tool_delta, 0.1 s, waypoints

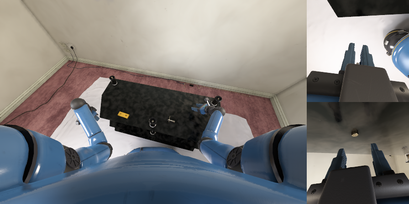R 387 829 454, -41 71 57, -81 0 -58, 54. L -450 755 311, 0 100 0, 89 0 -46, 16. Base. Head 0 58. Camera 1318, 0 85 52, 100 0 0

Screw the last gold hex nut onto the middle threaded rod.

R501500501497501497476 L500501500 B500500500 E505500
